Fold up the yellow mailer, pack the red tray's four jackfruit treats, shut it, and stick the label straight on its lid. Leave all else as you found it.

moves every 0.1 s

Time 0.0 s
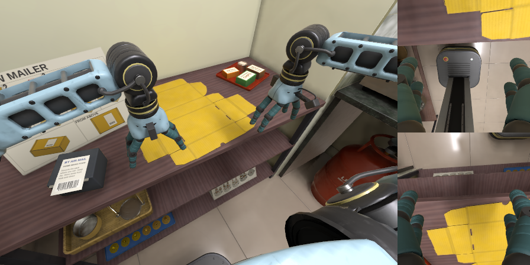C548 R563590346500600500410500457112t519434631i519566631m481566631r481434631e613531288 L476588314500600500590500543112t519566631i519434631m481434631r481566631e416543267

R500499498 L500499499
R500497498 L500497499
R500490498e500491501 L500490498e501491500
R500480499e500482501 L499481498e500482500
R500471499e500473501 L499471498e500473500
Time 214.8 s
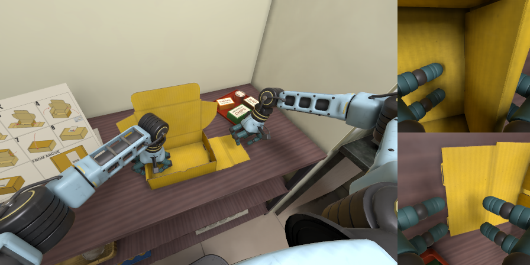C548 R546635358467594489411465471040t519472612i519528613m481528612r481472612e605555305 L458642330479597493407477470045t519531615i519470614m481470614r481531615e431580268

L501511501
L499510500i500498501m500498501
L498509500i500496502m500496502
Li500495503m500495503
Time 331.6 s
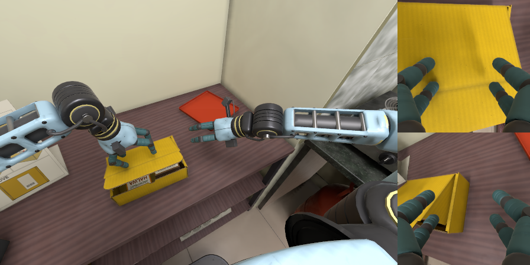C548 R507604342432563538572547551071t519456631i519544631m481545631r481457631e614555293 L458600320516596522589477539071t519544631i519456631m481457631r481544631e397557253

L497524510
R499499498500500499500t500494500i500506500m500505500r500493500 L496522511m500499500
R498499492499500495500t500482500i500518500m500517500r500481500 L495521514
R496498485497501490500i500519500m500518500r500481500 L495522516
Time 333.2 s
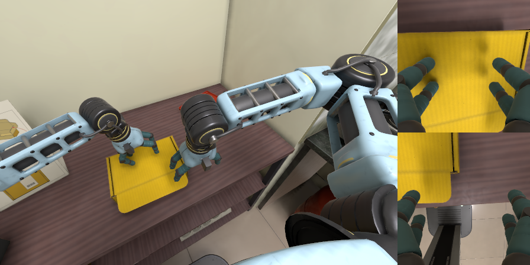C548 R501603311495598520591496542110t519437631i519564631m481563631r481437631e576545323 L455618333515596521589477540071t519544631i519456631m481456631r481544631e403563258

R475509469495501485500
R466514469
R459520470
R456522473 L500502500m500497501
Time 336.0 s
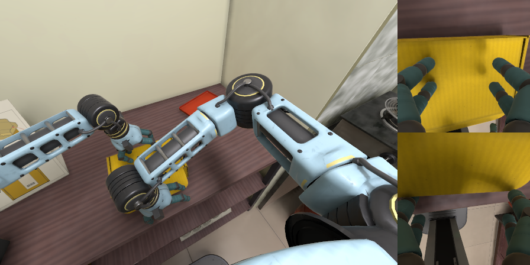C548 R479631294517597520586476545111t518436631i519564631m481563631r481437631e532556322 L453616336516596522589476540071t519544631i519456631m481453631r481544631e404562258

L481492538m500501500
Rt500501500 L479497545m500503500
L478503546
Rt500501500 L483518535
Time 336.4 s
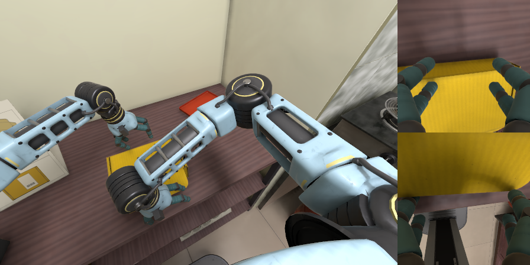C548 R480631294517596520586475545111t518437631i519564631m481563631r481437631e532556322 L447616350517596522588476540071t519544631i519456631m481455631r481544631e411562264

R500500500t500501500 L490532521
L497538505
L502534495
Rt501501500 L503523493
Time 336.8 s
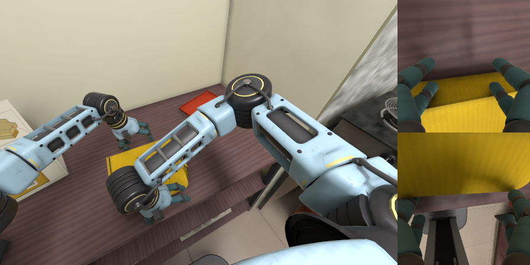C548 R479631294517596520586475545110t518437631i519564631m481563631r481437631e531556322 L445627352516596522588476540071t519544631i519456631m481456631r481544631e416566266

hold
hold
hold
hold
R499495503500501500500
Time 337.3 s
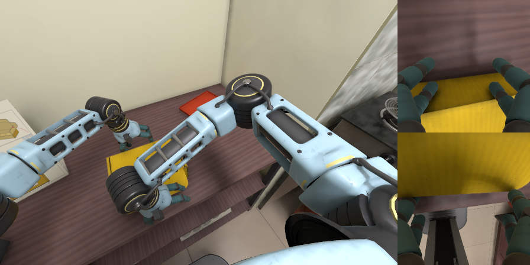C548 R479631294517596520586475545110t519437631i519564631m481563631r481437631e531556322 L446629352516596522589476540071t519544631i519456631m481456631r481544631e416567266

R497490506
R496486510501502501500t501500500
R494483512502502501500
R494482515
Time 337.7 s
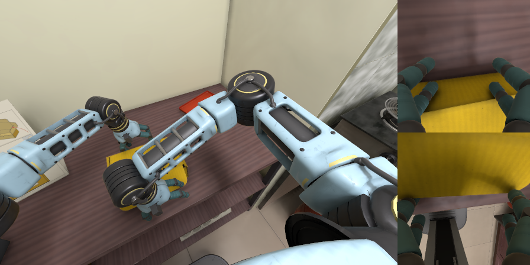C548 R478627296517596520586476545111t518437631i519564631m481563631r481437631e532554322 L445629352516596522589476539071t519544631i519456631m481456631r481544631e416567266

R493481516502501501500
R493482517502501501500
R492483517502499501500
R493486517501496500500t502501501
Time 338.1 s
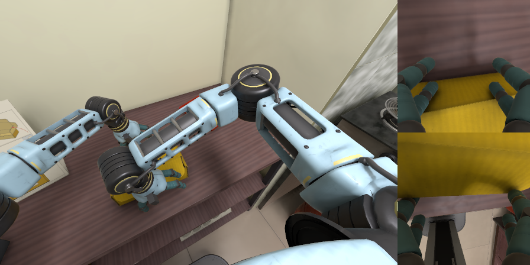C548 R476622301516596522585475546111t518437631i519564631m481563631r481437631e533551323 L446629352516596522589476539071t519544631i519456631m481456631r481544631e416567266

R493488517501492499500
R493492517500487497500 Lm500501501
R494497516499483497500i500499500
R495505513499486497500 Lr500499500
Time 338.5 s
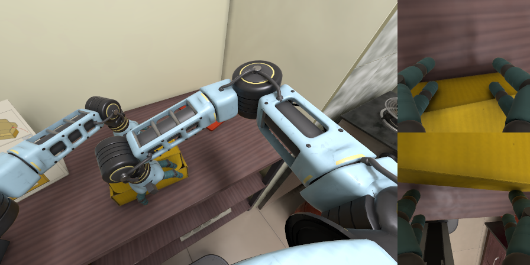C548 R474620306516596524578473557111t520437632i519565631m481563631r481437631e533549323 L445629352516596522589476539071t519544631i519456631m481456631r481544631e416567266

R497513508t499499500
R498518503500497500500 Lm500501500
R500519500i500496501
R500514500500500501500
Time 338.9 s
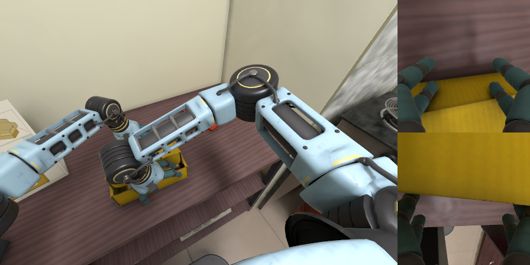C548 R473625307516596524576472559112t519436632i519564630m481563631r481437631e533551322 L446629352516596522589476539071t519544631i519456631m481456631r481544631e416567266

R501508499500500501500 Lm500501500
Ri500497501
hold
hold
R500503500501498501500
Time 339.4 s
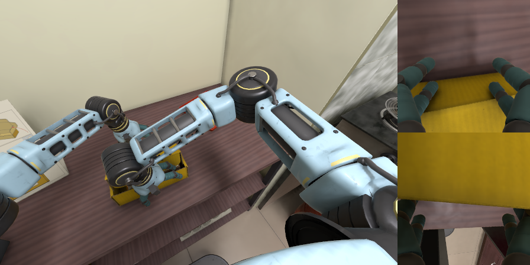C548 R473626307515596525576473559111t519436632i519563631m481563631r481437631e533552322 L446629352516596522589476539071t519544631i519456631m481456631r481544631e416567266

R500507500502497501500
R500510500503497501500
R500511500503497501500i500497502
R500508500
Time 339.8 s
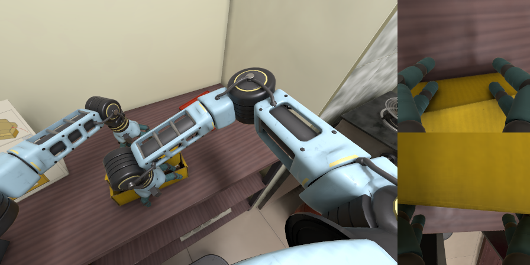C548 R473628307514595527575472560110t519436632i519563631m481563631r481437631e532553322 L446629352516596522589476539071t519544631i519456631m481456631r481544631e416567266

Lm500502499
hold
Ri500499500
R501500499i500500499 Lm500501500
hold
Ri500501500 L500494499m500500501
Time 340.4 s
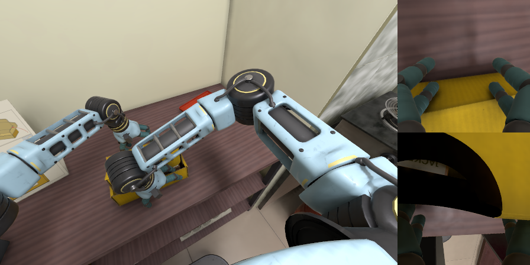C548 R473630307513595529574471560108t519436632i519561632m481563631r481437631e532553322 L446629351516596522589476539071t519544631i519456631m481457630r481544631e416567266

Ri500502500 L499483502
L499470503m500500501
Ri500502499 L499459502
L503458494m500499500
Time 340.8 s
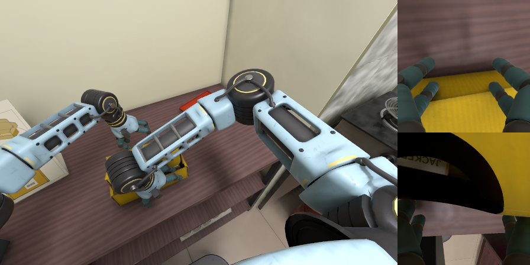C548 R473630307513595529574471560109t519436632i519562632m481563631r481437631e532553322 L445621353516596523588476540071t519544631i519456631m481457631r481544631e415564266

Ri500502499 L509464481r500501500
Ri500503499 L515471470
L518477462
L520484459
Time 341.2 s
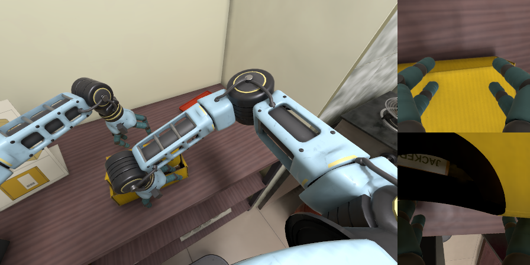C548 R473630307513595529574472560109t519436632i519562632m481563631r481437631e532553322 L448612347516596523588476540071t519544631i519456631m481456631r481544631e409560263

Ri500503499 L519492460
L516499467
L511503478
Ri500504499 L507506487
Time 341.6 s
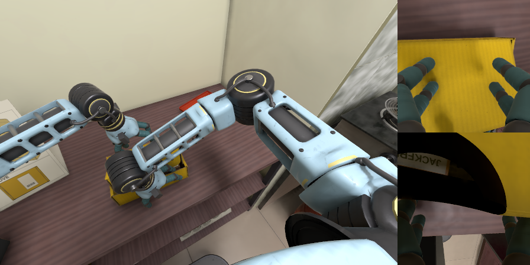C548 R473630308513595529574472561110t519436632i519562632m481563631r481437631e532553322 L453609336516596524588476540071t519544631i519456631m481456631r481544631e403559258

Ri500504498 L505507492499500500500
L504508494
L504507495
Ri500506498 Lm500499500
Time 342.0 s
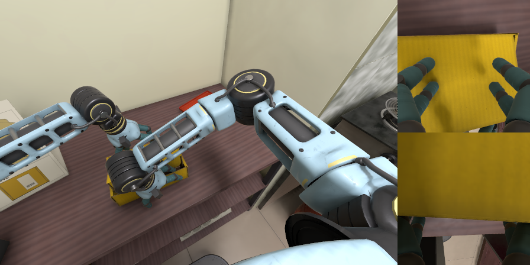C548 R473630307513595528575472561109t519436632i519562631m481563631r481437631e532553322 L454611333515596523589477539071t519544631i519456631m481457631r481544631e403560257

hold
Ri500505498
hold
R500498500501500500500i500505498 Lm500498501
R501494499
R501490498501501500500
